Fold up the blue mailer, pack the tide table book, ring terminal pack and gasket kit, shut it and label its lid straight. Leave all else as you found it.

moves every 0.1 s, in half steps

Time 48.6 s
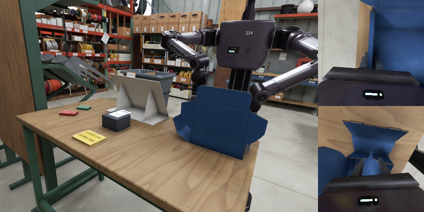C518 R553584472500600492524508597036e513485529 L610607437488592462416511554015e674499435

R466474525484430501500 L499524494
R466476525484430499500e468466569
R464480525482430502500 L500520496490494501500
R462484528480430504490 L496516496493494509496
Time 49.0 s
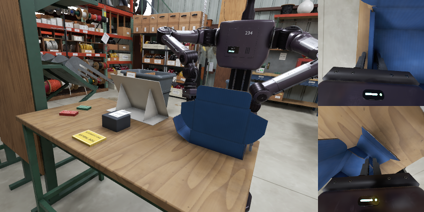C518 R545579478506598480472521594003e506478545 L610607438488592463416511553030e674499435

R457490532478432506500 L494512497498494518496
R449496535476432506500 L492508497500494522500
R439508540473434509500 L496508496497496516500
R437520540471438513500 L497510494495498509496
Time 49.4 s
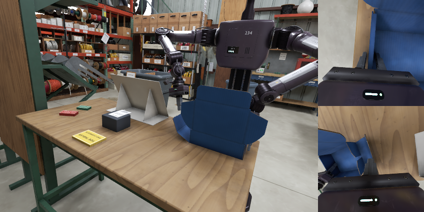C518 R533579486514593467430533563000e503476567 L609607438479592467415500552026e680496435

R457540530481456510500
R479554514490478505500 L501512494492498503496
R492542503496490502500
R498522500 L502512496
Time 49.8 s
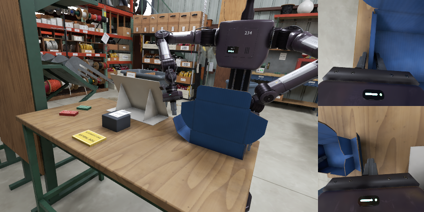C518 R528588488516591463419534548000e503479574 L609607438480592466414501552024e680496435

hold
L500512496494500505496
hold
R502500500 L502512496494498505496
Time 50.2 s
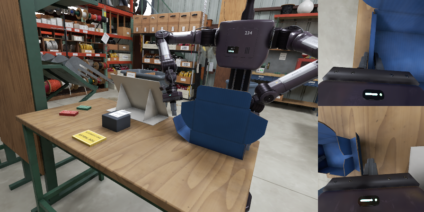C518 R528588489516591462419534548000e503479573 L609607438480592466414500552014e680496435

hold
L502512496494500503496
hold
L500512496494500505497
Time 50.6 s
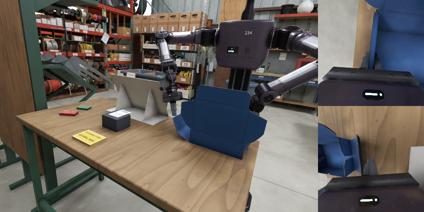C518 R528588489516591463419534548000e503479573 L609607438480592466414501551010e680496435

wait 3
L500512496494500503497
hold
R504500498
hold
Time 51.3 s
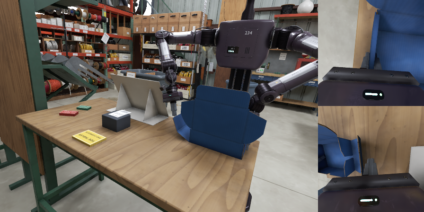C518 R528588488516591463419534548000e503480573 L609607438480592466414500551010e680496435

hold
hold
R527498491500502500530
R555494483500504500540
R562480474500504500540
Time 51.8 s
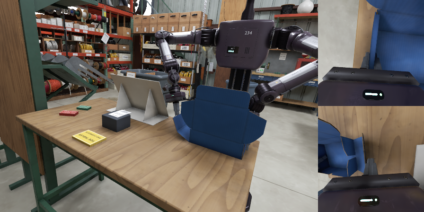C518 R534588487516591462420534549000e503480571 L609607438480592466414500551010e680496435

R559468468500502500540
R561470460498500500540
R563482460500500500540
R565496460500500500530
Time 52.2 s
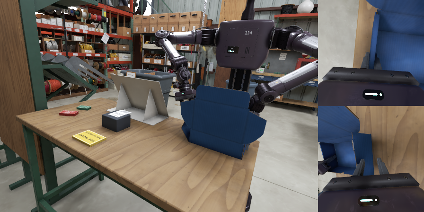C518 R547582479515591462421535550045e503481562 L609607438480592466414500551010e680496435

R563506460
R555518465
R544530472500500500494
R530542481
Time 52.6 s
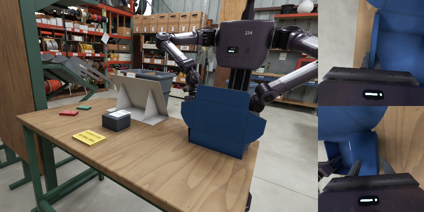C518 R558586472515591462421535550060e506485549 L609607438480592466414500551010e680496435

R517552490502498504484
R504558500512498519500
R494560505521500534483e540520410
R490556501516502545500e551522403
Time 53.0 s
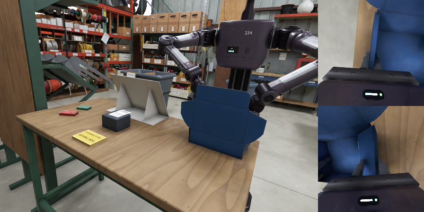C518 R560598470504595469417520552040e511491536 L609607438480592466414500551010e680496435

R486550497504502546460
R487530495497502532500
R484514499495502514500
R492508497496500502500
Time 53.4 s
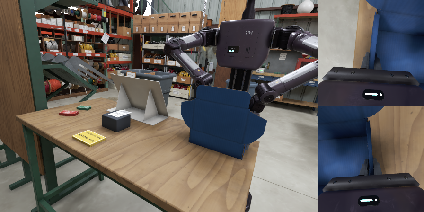C518 R558604471481593469415500553010e518495526 L609607438480592466414500551010e679496435

hold
hold
hold
hold
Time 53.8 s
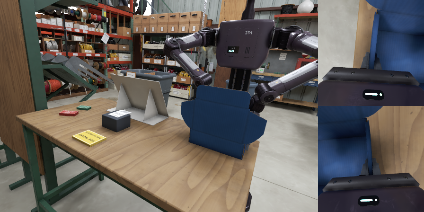C518 R557604471481593469415500553008e518495526 L609607438480592466414500551010e680496435

hold
R499506494498500502506
R499512494495500507500
R497520494493500513500
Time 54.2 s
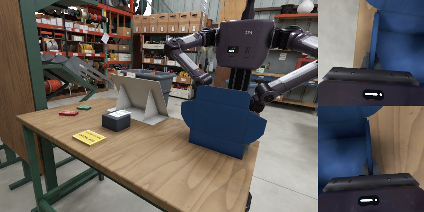C518 R557604470480593468415500553009e518495526 L609607438480592466414500551010e680496435

R496528496497500516500
R496534498506500518500
R496534500509500515506
R498534500507502515506
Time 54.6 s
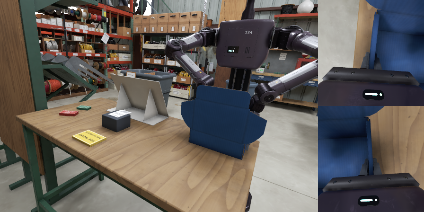C518 R557606470474591468415494552012e521497523 L609607438480592466414500551010e679496435

R498534500505504514500
R498534500505504512506
hold
hold
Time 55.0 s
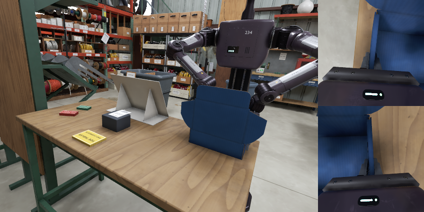C518 R557607471472591470415490551015e522498522 L609607438480592466414500551010e679496435

R498530498501504512515 L500512496494504505526
hold
L502512496494504503500
R496524496 L502510496
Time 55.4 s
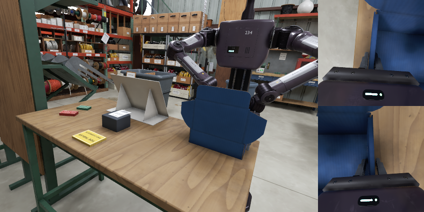C518 R557608471471592474414487550030e524499521 L609607438480592467415500552022e680496435

R495522494493506511500
L500508496
hold
hold
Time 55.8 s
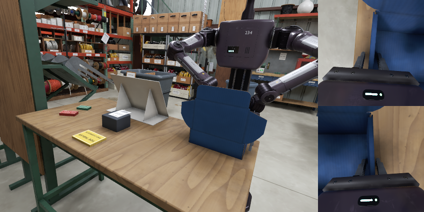C518 R557608471471592474414487550030e524499521 L609607438480592466415500553036e680496435

R499502494486506499510 L504478500496500502504e508484495
R503478494481508488500 L506444503500500500500e517468492
R506446499485506487500 L507410513504502500500e528456493
R513418513493502489500 L512390523508500497500e526448494
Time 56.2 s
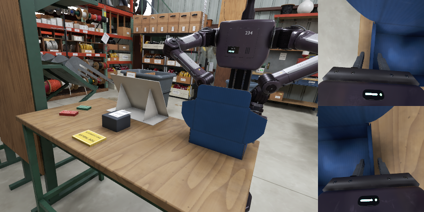C518 R558600470479592468415499553040e518495525 L610593439480593469415500553040e684490433

R519406526501502492500 L512378523506500495500
R521408536506502495500 L507376513
R533420553504500498500e492464501 L502374504
R545436570 L500382500
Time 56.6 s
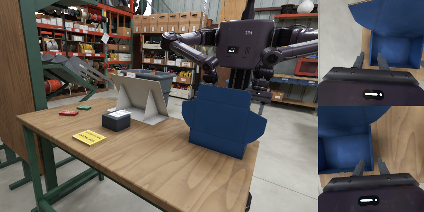C518 R564581480482594470415501553040e514486529 L611566441481594471416500554040e688478433

R552444580e510470475 L502426500
R551450578e524456454
R531470551e519460462 L502496502
R510490519e509482485
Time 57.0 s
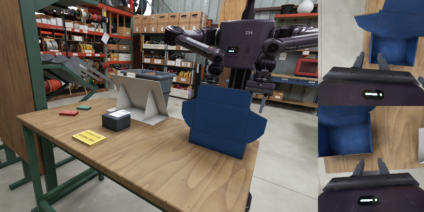C518 R572573493482594470415501553040e517479522 L612560441482594471415500553040e688474433

Re504496498
hold
L498500504
hold
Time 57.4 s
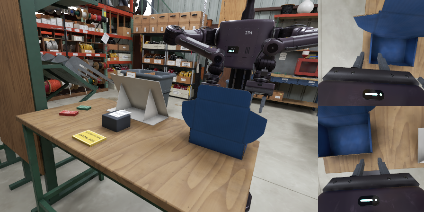C518 R572573492482594471415500553040e518478521 L611560441482594471415500553040e688474433

R503500506 L503500506
R501500506 L503500506
R501500506
hold
hold
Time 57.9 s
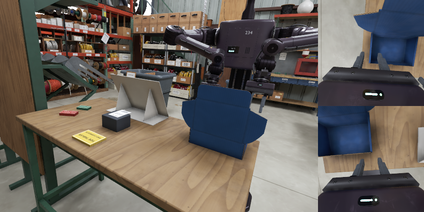C518 R572573493482594471415500553040e518478522 L612560441482594471415500553040e688474432

hold
B503495506
B510485516
B518473528
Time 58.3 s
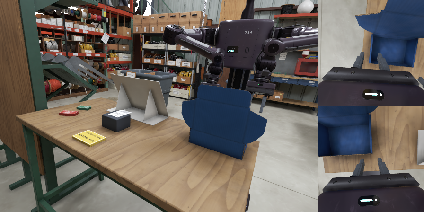C518 R570572491483594470413500550040e515478519 L612560441482594470414500550040e687474434

B525464538
B531457546
B535452552
B536450555
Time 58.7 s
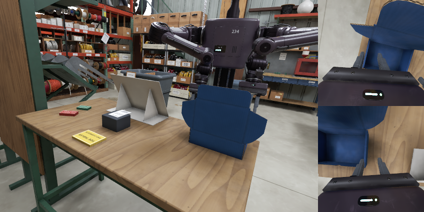C518 R556573482487594468408501539040e497478502 L603560437487594468408501539040e680474440

B535452554
B533455550
B528461543
B522469535
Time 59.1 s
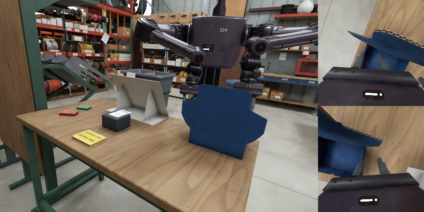C518 R542573467493594467403501523040e483478479 L596560431492594467403501524040e673474446

B515479524
B507489512
hold
hold
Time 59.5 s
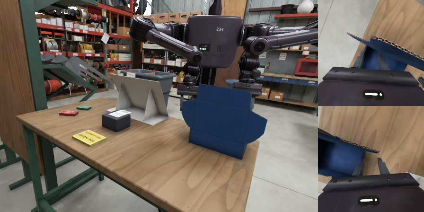C518 R540573464494594466402501520040e480478472 L595560430493594466402500520040e670474448

hold
L498500500
L494500499502500500500
hold
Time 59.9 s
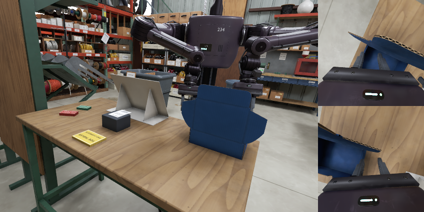C518 R540573464493594466402500520040e479478472 L595560430493594467402500521040e670474448

hold
hold
hold
R468458497504488504540e464436525
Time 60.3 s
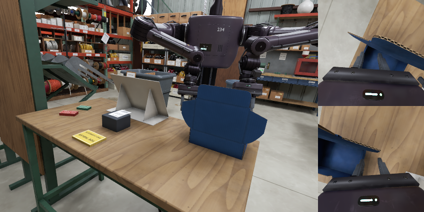C518 R540572465493594467402500519040e479478472 L596560430493594467402500520040e670474448

R433418492509474507540e422400566
R413412490511468507540
R401432491513468507540
R390468488513466505540
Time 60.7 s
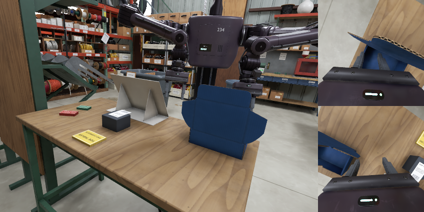C518 R520555461496596473400494495075e459462493 L595560430493594467402500521040e670474448

R386504484511464505540
R386530484511466505527
R388544484510468503500
R390550484508468503500
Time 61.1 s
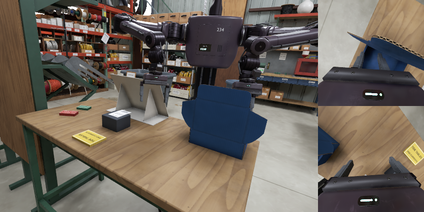C518 R495563457499598480405493470109e447468518 L595560430493594467402500520040e670474448

R390550484508468503500
R390548486508470503500
R390548486506470503500
R390548486506468503500
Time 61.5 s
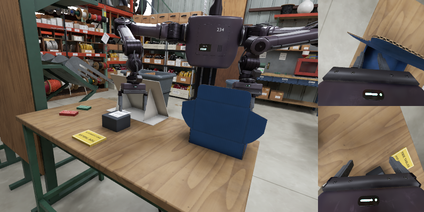C518 R470574453501599486415494448109e446472525 L595560430493594467402500520040e670474448

R390548484508468503500e502514474
R390548484508468503500
R390548484508470503500
R390546486509470505500
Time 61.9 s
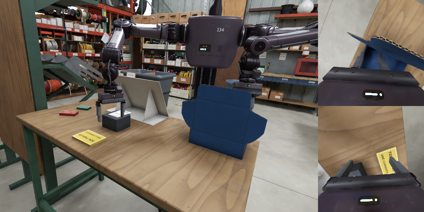C518 R445585449502600494429497429109e447475518 L595560430493594467402500520040e670474448

R392546486509470505500
R396544488506472503500
R408538486506474503500
R441522491504482504500
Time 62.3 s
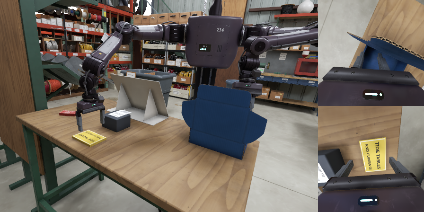C518 R424595446501600500445501416109e453481503 L595560430493594467402500520040e670474448

R474508496
R492500501498498502500
hold
hold
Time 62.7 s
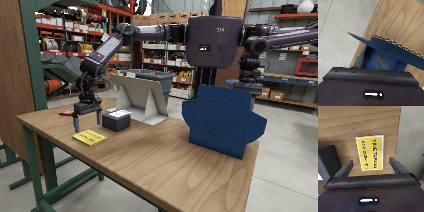C518 R422596445500600499447500415109e454483500 L595560430493594467402500520040e671474448

hold
hold
hold
hold
R504496502
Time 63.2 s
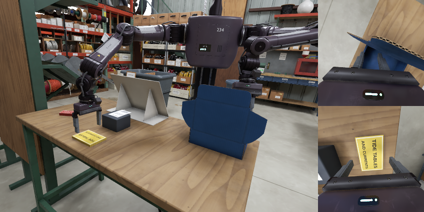C518 R422596445500600499447500415109e454483500 L595560430493594467402500520040e670474448

hold
R504496502
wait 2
R504528502
R504558502
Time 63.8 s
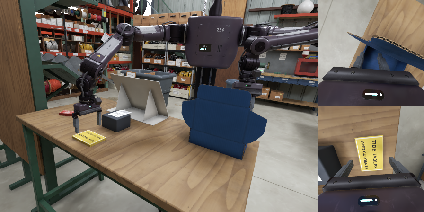C518 R422598445500600499447500415109e455484499 L595560430493594467402500520040e670474448

R504564502
R504550500
R504528502
hold
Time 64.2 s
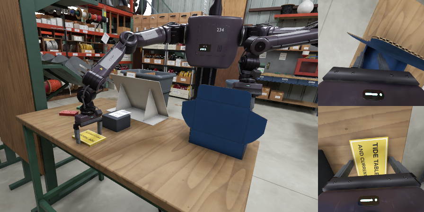C518 R422610445500600500447500415109e460493495 L595560430493594467402500520040e670474448

hold
R504494502500500500460
R502496502500500500460
R502498502500500500460
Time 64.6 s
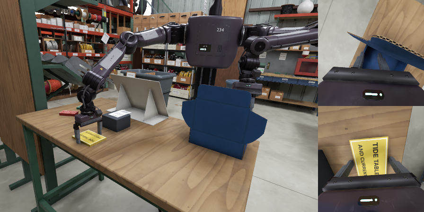C518 R422609445500600500447500415109e460493494 L595560430493594467402500520040e670474448

hold
R504496502500500502460
R502496502500500502490
R502496504500500500490
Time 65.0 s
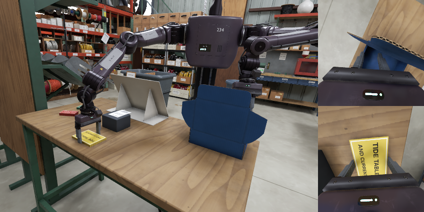C518 R422609445500600500447500415094e460493494 L595560430493594467402500520040e670474448

R504496504500500500490
hold
hold
R502496502
